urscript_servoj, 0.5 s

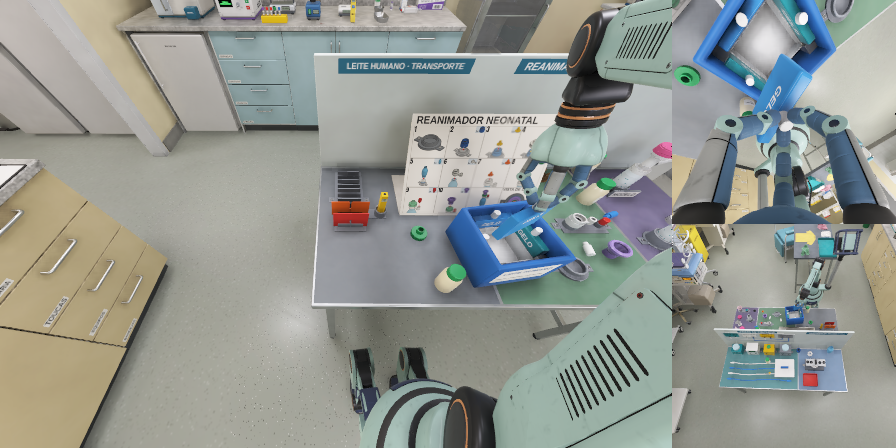R joints 26 5 92 -10 86 135, 323 -217 253, -31 -14 -94, -88 -33 34, 11, tips 0 -13 145, 12 6 146, -13 7 145. Torso joints 174. Base. Head -3 55. Camera 51 206 593, 57 -3 -82, -5 -100 0
servoj([0.4520, 0.0846, 1.6009, -0.1785, 1.5095, 2.3537])
rq_move(234)
set_thumb([0.000, -0.013, 0.145])
set_index([0.012, 0.006, 0.146])
set_middle([-0.013, 0.007, 0.145])
set_torso([0.174])
set_base([0.000, 0.000, 0.0000])
set_head([-0.0498, 0.9578])

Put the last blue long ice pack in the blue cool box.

servoj([0.5350, 0.0992, 1.6724, -0.2472, 1.4743, 2.5919])
rq_move(255)
set_thumb([0.000, -0.003, 0.139])
set_index([-0.009, -0.001, 0.132])
set_middle([0.009, -0.002, 0.132])
